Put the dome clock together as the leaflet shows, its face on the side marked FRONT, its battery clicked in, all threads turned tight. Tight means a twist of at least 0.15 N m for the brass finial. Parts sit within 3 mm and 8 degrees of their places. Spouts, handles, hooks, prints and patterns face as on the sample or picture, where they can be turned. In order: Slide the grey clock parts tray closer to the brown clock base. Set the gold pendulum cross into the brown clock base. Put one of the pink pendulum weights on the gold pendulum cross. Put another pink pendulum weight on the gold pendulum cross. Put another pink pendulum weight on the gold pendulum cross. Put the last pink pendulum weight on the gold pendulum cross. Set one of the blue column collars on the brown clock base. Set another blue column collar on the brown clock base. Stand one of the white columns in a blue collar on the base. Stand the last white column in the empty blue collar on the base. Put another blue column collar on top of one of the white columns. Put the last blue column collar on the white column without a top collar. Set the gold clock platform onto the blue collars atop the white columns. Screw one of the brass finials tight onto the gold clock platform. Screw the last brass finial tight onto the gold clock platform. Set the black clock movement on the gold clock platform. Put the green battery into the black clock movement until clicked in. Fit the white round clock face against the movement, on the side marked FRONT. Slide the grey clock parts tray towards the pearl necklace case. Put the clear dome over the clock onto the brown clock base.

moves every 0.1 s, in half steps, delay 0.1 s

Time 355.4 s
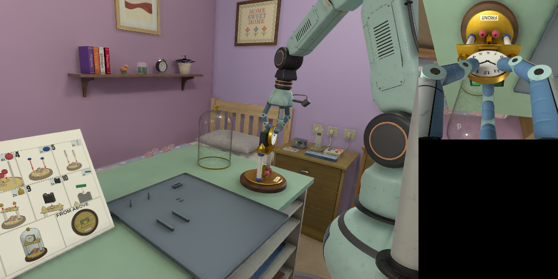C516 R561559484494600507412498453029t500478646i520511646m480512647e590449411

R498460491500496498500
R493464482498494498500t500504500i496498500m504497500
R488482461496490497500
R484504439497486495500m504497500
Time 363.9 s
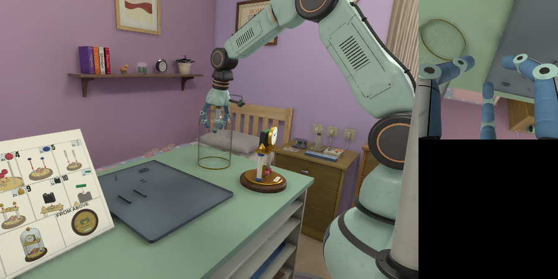C516 R504559492490599513415499447042t500471647i525514646m475514646e565463424

R508452589502526509500
R508450589502526509500
R508452589502526509500
R508454591502528509500
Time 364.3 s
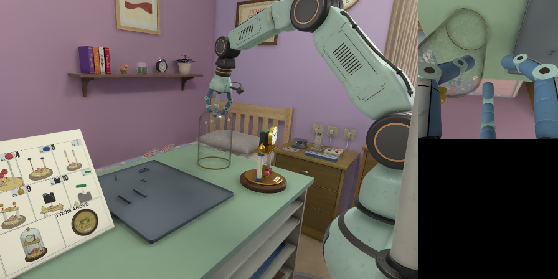C516 R506548512488598516407494465042t500471647i525514646m475514646e565469433

R508460588503526507500
R508470579503522507500
R504488558501516506500
R502500539501512504500
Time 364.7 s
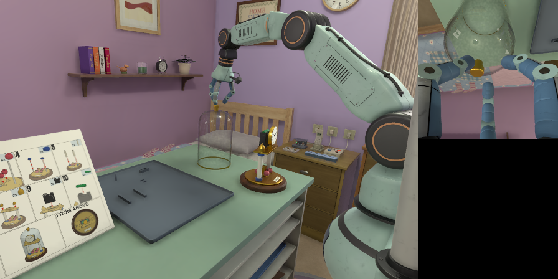C516 R508540531486597520402489483042t500471647i525514646m475514646e564480444

R500504518
hold
R500500500
hold
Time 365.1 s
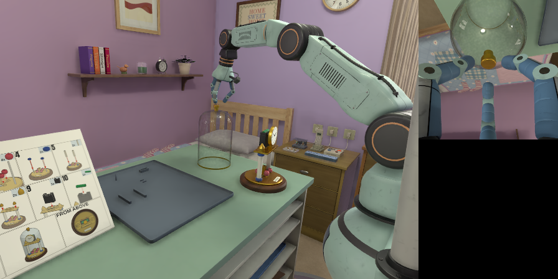C516 R509540536485597521401488488042t500471647i525514646m475514646e563485448

R500502500
R498510500
R496520501500500502500t500505500i496498500m504498500
R495528505t500503499i496498499m504498499
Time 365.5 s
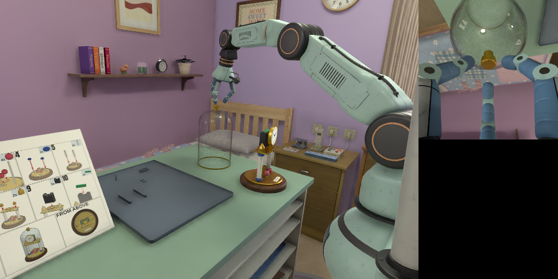C516 R508541536485597521401487488042t500471647i525514646m475514646e563485448

R494530507t500504500i497498500m503498500
R495528505t500503499i496498499m503498499
R495522503t500507498i492495497m508496497
R498512502t500502499i498499499m502499499
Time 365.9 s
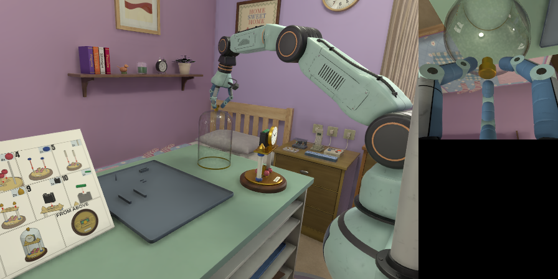C516 R507547537484597521402487488033t500475646i521512646m478512646e562487449

R500504502t500498501i502501501m499501501
Rm497502502
Rt500502501i499499502m501500502
Rm503498501
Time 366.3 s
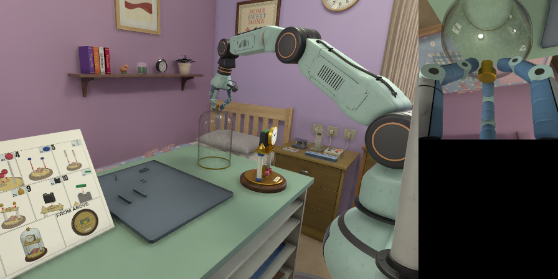C516 R507549537484597521402487488031t500476646i520511646m480512646e562488450

Rt500505500i496498500m504498500
Rt500505500i495497500m505497500
Rt500502500i495497500m501499500
Rt500499500i495497500
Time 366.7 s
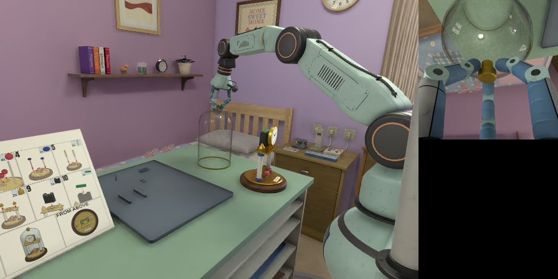C516 R507548537484597521402487488024t500480647i517509647m482511647e562488450

Rt500503499i497498498m505497498
Rt500508497i492496495m511494495
Rt500510496i491495494m512493494
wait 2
R502488498i491495495
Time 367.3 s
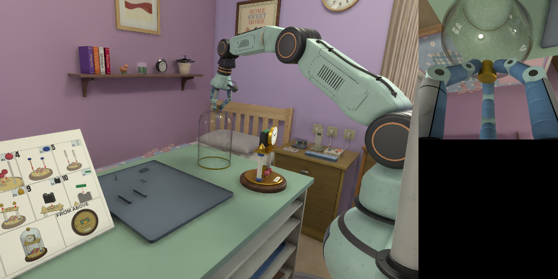C516 R507549537484597521402487488021t500481646i515508646m483510647e562488450

R503478496t500509496i490495495m511493494
R503472496m512492494
R503470496t500511495i488494494m513491493
R502480498i487493493m514491492
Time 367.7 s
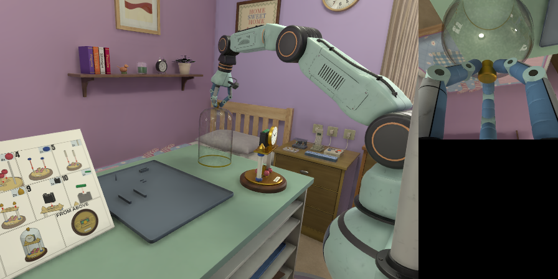C516 R508545537485597521402487488020t500481646i515508646m483510647e563487449

hold
hold
Ri487494493
R500496498
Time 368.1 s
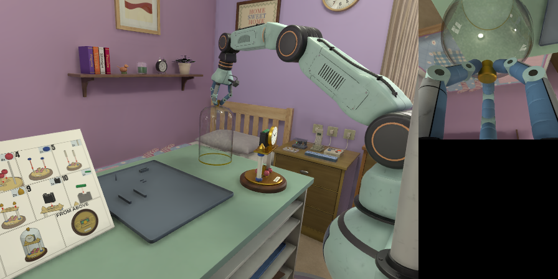C516 R508543537484597521402487488020t500482646i515508646m484510646e563486449

R500488498
R500476498
R506466493
R511460488
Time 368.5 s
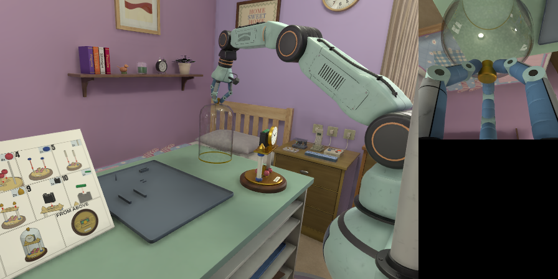C516 R508539536485597521402487488020t500482646i515508646m484510646e563486449

R516452481
R523444476
R531436470m513490493
R536430465498498500500
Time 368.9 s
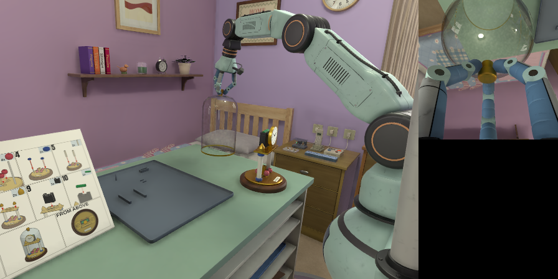C516 R513527531484597521402487488020t500482646i515508646m484510646e567477443

R543426460
R548422457
R550420455
R552420454500498500500
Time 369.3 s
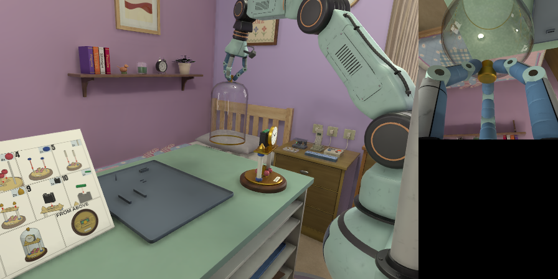C516 R521513524484597520402486487020t500482646i514508646m483509647e572468437

R550422453
R550418453
R550422455
R550424457
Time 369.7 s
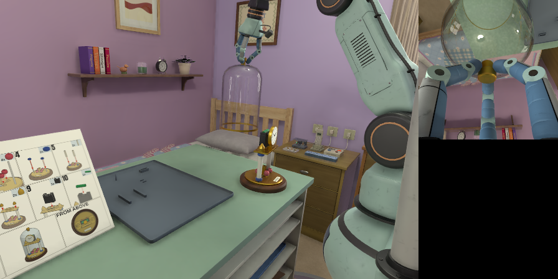C516 R534493512484597520402486487020t500482646i514508646m483509647e581457424

R547430459500498498500
R543436462
R537448467
R535460468
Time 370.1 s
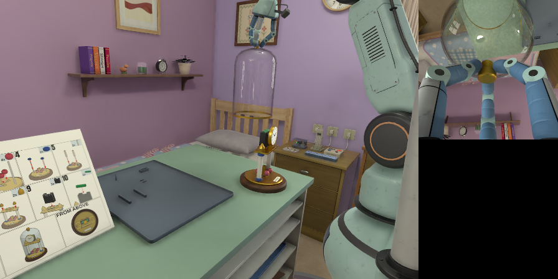C516 R542481505484597521402487486020t500482646i514508646m483509647e585453419

R533478468
R529494467
R526512471
R526530473
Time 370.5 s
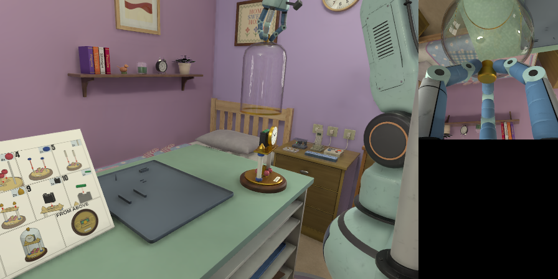C516 R550478497484597520402487486020t500482646i514508646m483509647e591448409

R522546474500498500500
R520556473
R515560479
R512558482
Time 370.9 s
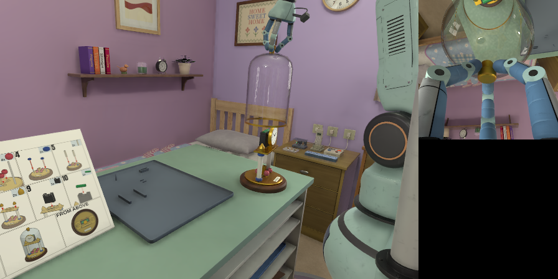C516 R554489492484597520402487485020t500482646i514508646m483509647e594446400

R507552487
R506542491
R504532493
R503522495
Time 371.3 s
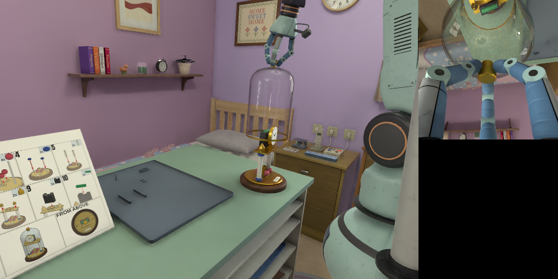C516 R555501490484597520402487485020t500482646i514508646m483509647e596445395

hold
R500502498
R500498498i488495494
hold
